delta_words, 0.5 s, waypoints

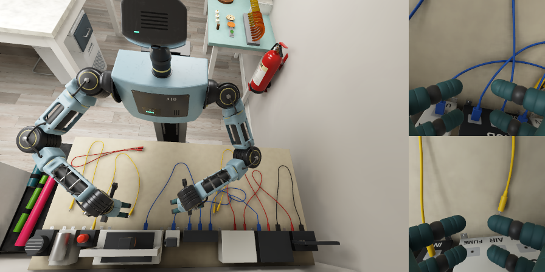R -267 901 82, -1 100 -1, 99 1 -10, 20, tips 19 -18 109, 19 18 109, -19 18 109, -19 -18 109. L 35 883 105, 0 100 1, 98 0 22, 26, tips 19 21 109, 19 -21 109, -19 -21 109, -19 22 109. Base. Camera 984, 11 88 46, 99 -13 0

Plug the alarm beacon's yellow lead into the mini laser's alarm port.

R right 55 down 1 away 18 tipaway 1 cw 4 close 1t500500500i500500500m500500500r500500500 L right 0t500501500i500499500m500500500r500500500 B500500500
